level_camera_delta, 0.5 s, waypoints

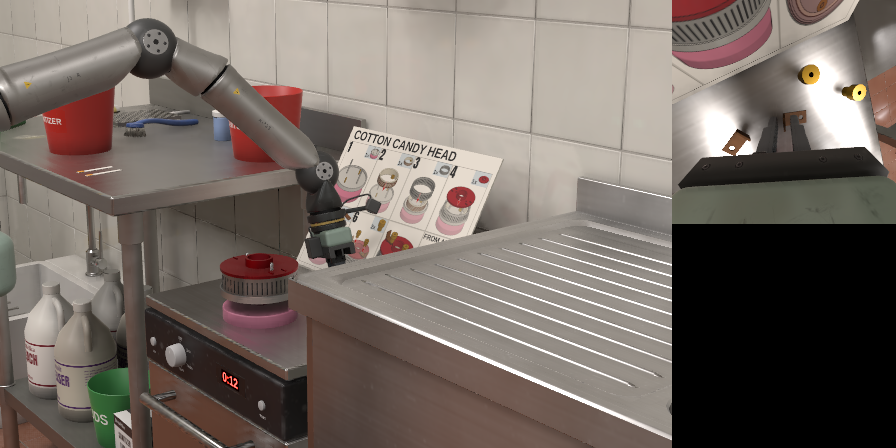R 9 636 1887, 20 96 -20, 28 -25 -93, 18. Base. Camera 661, 0 26 97, 100 1 0

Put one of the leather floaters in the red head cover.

R500504499500500500482
